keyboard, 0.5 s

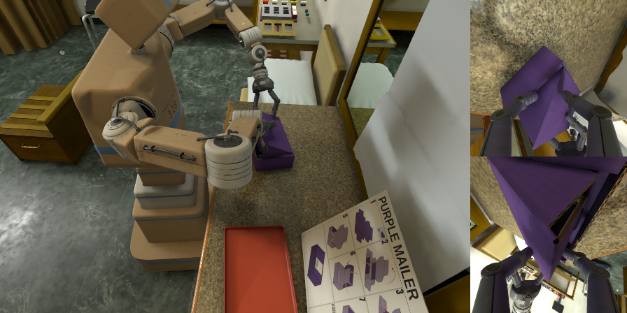R 97 677 732, 25 70 66, -90 43 -12, 47, tips 0 -33 145, 0 30 146. L 130 690 845, 18 74 -65, 81 -49 -33, 38, tips 0 29 146, 0 -25 146. Base. Camera 785, 0 75 66, 100 0 0

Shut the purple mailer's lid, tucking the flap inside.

R> a6 f9 s2 k2 e1 j8 x9 thumb 0 -4 1 index 0 6 1 L> z8 index 0 -3 1
